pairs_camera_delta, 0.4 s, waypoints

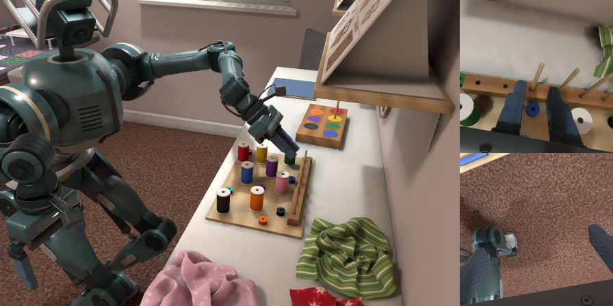R -309 187 678, -2 86 50, -37 46 -81, 110. L 158 -6 960, 70 71 10, -35 46 -82, 24. Base. Camera 571, 3 -86 -50

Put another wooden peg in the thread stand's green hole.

R: position x=+0 y=+0 z=+0 | L: position x=+30 y=+31 z=+6 rotation rx=+0.1 ry=+0.0 rz=+0.0 grip=-7 | base forward=+0 left=+0 turn_left=+0.0
